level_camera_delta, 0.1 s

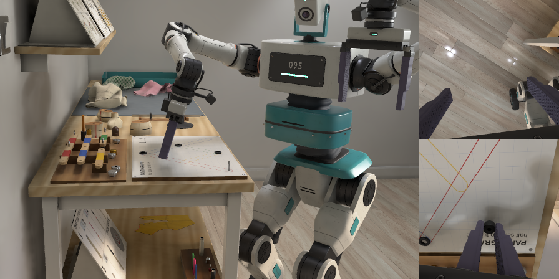R -120 398 1407, -27 96 0, -2 0 -100, 19. L 380 179 1142, 0 100 0, -76 0 65, 128. Base. Camera 452, 1 24 97, 100 -3 0

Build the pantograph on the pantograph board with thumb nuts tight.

R561493494500500499482 L500500500 B500500500
